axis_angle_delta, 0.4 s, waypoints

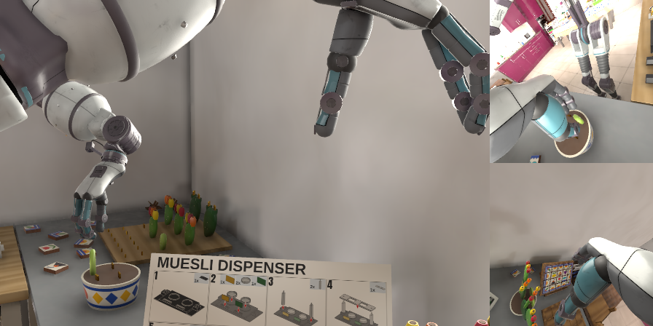R 697 -651 560, 8 -6 -99, 80 -59 10, 119, tips 21 -14 152, 30 130 154, 6 130 155. L 465 249 177, -1 0 -100, 61 79 0, 32, tips 22 -31 154, 34 -84 154, 9 -84 155. Camera 363 -1115 629, 34 92 -21, 94 -35 1

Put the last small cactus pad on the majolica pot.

right position: -0.1 0.0 -0.1; rotation: 0.58 0.63 0.52 0.5; thumb: 0.0 0.0 0.0; index: 0.0 0.0 0.0; middle: 0.0 0.0 0.0
left position: 1.3 2.2 0.0; rotation: -0.01 -0.02 1.00 31.6; gripper: 3.2; thumb: 0.0 0.1 -0.1; index: 0.0 0.1 0.1; middle: 0.0 0.1 0.0
